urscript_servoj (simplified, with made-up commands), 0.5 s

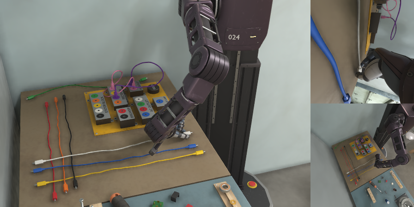R joints 80 -5 147 94 -130 -74 81, 227 -192 6, -23 75 -61, -96 -28 3, 9, tips 12 24 105, 13 54 106, 6 36 62, -8 34 55, -18 33 49. Torso joints 713. Base. Camera 1294 -310 829, -84 1 -55, 2 100 -1
servoj([1.4041, -0.0940, 2.5685, 1.6383, -2.2627, -1.2935, 1.4219])
rq_move(227)
set_thumb([0.012, 0.024, 0.105])
set_index([0.013, 0.054, 0.106])
set_middle([0.006, 0.036, 0.062])
set_ring([-0.008, 0.034, 0.055])
set_little([-0.018, 0.033, 0.049])
set_torso([0.713])
set_base([0.000, 0.000, 0.0000])

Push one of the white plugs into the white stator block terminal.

servoj([1.3944, -0.0998, 2.5593, 1.6309, -2.2505, -1.3001, 1.4181])
rq_move(254)
set_thumb([0.013, 0.030, 0.105])
set_index([0.014, 0.048, 0.106])
set_little([-0.018, 0.033, 0.050])
set_base([0.000, 0.000, -0.0003])
